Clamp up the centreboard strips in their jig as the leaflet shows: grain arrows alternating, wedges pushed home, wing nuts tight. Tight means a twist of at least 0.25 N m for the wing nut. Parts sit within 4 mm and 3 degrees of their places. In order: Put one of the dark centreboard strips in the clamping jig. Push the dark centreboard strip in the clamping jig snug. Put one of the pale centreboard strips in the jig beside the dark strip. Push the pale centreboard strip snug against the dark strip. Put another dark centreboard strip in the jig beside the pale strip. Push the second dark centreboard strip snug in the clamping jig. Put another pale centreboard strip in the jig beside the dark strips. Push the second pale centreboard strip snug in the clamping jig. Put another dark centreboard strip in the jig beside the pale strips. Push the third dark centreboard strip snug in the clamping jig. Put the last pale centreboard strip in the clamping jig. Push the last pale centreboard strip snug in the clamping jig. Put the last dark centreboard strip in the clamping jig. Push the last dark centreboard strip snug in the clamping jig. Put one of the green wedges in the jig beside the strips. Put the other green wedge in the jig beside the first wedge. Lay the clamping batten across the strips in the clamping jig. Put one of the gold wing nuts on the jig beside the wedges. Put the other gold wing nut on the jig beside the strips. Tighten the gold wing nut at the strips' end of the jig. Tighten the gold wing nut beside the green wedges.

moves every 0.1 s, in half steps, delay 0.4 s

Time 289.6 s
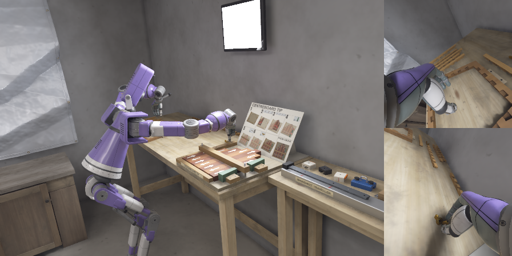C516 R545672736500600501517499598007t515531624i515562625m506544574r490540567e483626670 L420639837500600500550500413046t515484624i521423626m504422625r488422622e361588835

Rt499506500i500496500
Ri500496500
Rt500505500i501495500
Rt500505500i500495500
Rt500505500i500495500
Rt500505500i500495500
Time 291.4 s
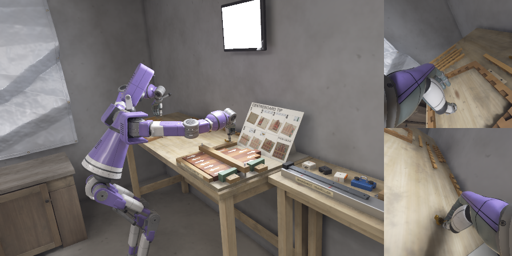C516 R545669736500600501518499598000t515540624i516554625m506544569r490540561e483625670 L420639837500600500550500413046t515484624i521423626m504422625r488422622e361588835

R500498500
hold
hold
Rm500501499r500501499 Lt500503501i499496501m500505498r500501500
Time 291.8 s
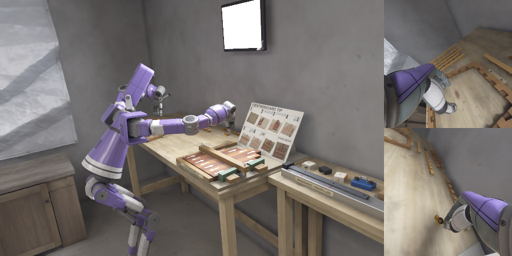C516 R545658736500600501517499598000t515540624i516554625m507544566r490541558e483621671 L420639837500600500550500413046t515484624i521423626m504422625r488422622e361588835

Lt500511501i497486501m500517488r500515494
Lt500520501i495479500m501530471r501533476
Lt501523499i495480498m502526461r502535457
Lt501518498i497485497m502516463r501522454
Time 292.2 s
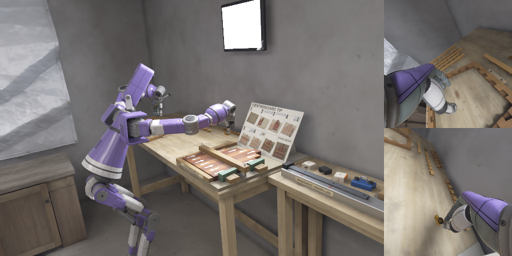C516 R545658735500600501517499598000t515540624i516554625m507544565r490541558e483620671 L420639837500600500550500413046t515484624i521423626m504422625r488422622e361588835

Lm501505482r501506469
Lt500504499m500502493r501499488
Lm500500496r500499496
Lm500500496r500500498
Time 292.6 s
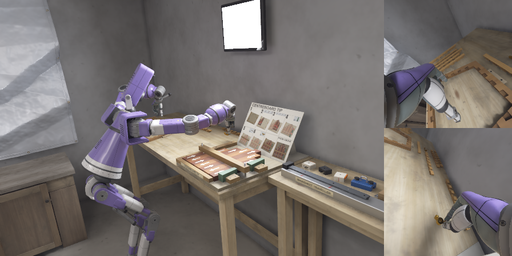C516 R545658736500600501517499598000t515540624i516554625m507545564r490542557e483620671 L420639837500600500550500413064t515506625i516400626m505454590r489458588e361588835

hold
R500496500 L504502499500502500500t500498501i499503501
R500476500 L527508494500512500500t500492501i499508501
R500452500e503468508 L553514490500522500500t500488501i500512501
